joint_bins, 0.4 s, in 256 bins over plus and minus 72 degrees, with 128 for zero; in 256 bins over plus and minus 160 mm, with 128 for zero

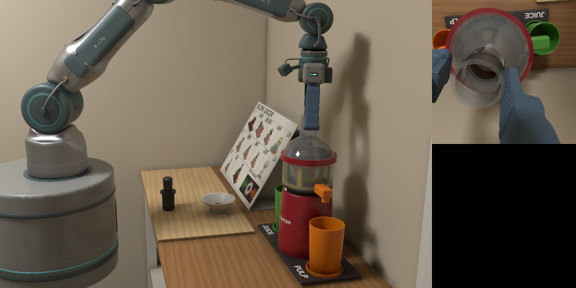R joints 33 37 72 0 71 5, 571 -357 335, -1 0 -100, 62 79 -1, 56. Torso joints 326. Camera -261 -1336 610, 48 84 -25, 87 -50 0

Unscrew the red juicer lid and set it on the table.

128 128 128 128 127 138 158 128
